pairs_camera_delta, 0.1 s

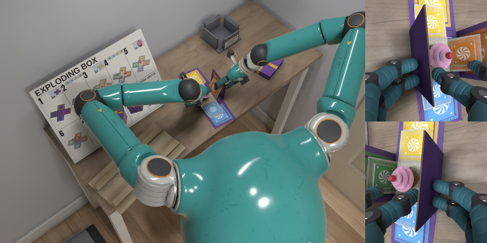R 141 -132 1467, -49 36 79, 74 -31 60, 15, tips 0 -16 146, 12 17 147, -12 15 147. L 57 -89 1440, 16 3 99, 87 -47 -13, 15, tips 0 16 145, 12 -18 146, -12 -15 147. Base. Camera 2021, 0 -52 -85

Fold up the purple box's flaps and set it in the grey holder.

R: position x=+0 y=+3 z=+5 rotation rx=+0.5 ry=+0.5 rz=-0.1 grip=-5 thumb thumb_x=+0 thumb_y=+6 thumb_z=+0 index index_x=+0 index_y=+0 index_z=+0 middle middle_x=+0 middle_y=+0 middle_z=-1 | L: position x=+1 y=+1 z=+6 rotation rx=+0.5 ry=-1.1 rz=+0.1 grip=-4 thumb thumb_x=+0 thumb_y=-5 thumb_z=+0 index index_x=+0 index_y=+0 index_z=+0 middle middle_x=+0 middle_y=-1 middle_z=+0 | base forward=+0 left=+0 turn_left=+0.0
